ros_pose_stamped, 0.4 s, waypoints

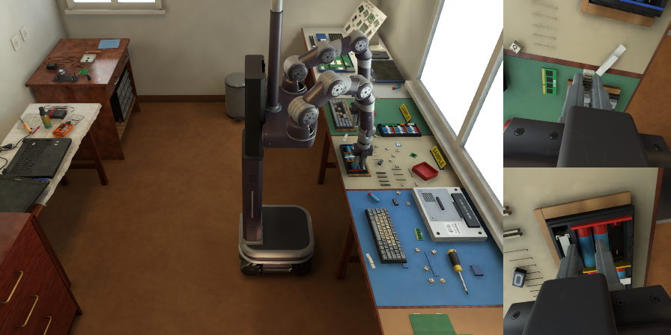R 406 -38 37, 0 0 -100, -100 -2 0, 24. L 434 241 103, -1 0 -100, -100 -2 1, 13. Base. Camera -165 -1649 1435, 1 75 -66, 100 0 0
right_pose: {position: {x: 0.4062, y: -0.0377, z: 0.0375}, orientation: {x: -0.715, y: 0.699, z: 0.000, w: 0.000}}
right_gripper: {position: 0.0240}
left_pose: {position: {x: 0.4344, y: 0.2407, z: 0.1026}, orientation: {x: 0.715, y: -0.700, z: -0.002, w: 0.003}}
left_gripper: {position: 0.0128}
base: {forward: 0.0000, left: 0.0000, turn_left: 0.000}

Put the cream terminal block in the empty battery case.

right_pose: {position: {x: 0.4122, y: -0.0740, z: 0.0882}, orientation: {x: -0.737, y: 0.676, z: 0.002, w: 0.003}}
right_gripper: {position: 0.0310}
left_pose: {position: {x: 0.4348, y: 0.2078, z: 0.1023}, orientation: {x: 0.715, y: -0.700, z: -0.002, w: 0.003}}
left_gripper: {position: 0.0000}
base: {forward: -0.0001, left: 0.0000, turn_left: 0.000}
